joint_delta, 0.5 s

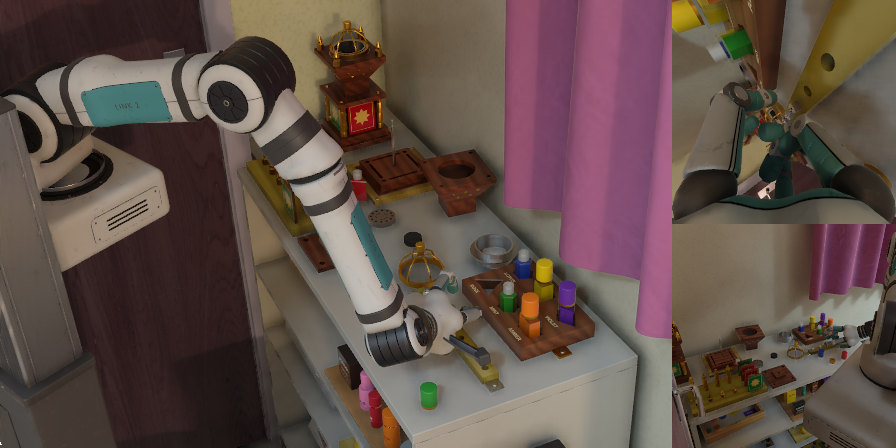R joints 71 68 90 -104 -63 -84, 432 -425 39, 81 31 -50, -48 84 -27, 30, tips 0 -26 147, -22 7 87, -9 -14 111, -16 21 147, -39 -13 146. Torso joints 766. Base. Camera -594 -1286 1115, 57 61 -55, 69 -72 -8

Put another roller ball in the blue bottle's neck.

R499523484505503492502t500500500i501499506m498498493r500500500l500500500
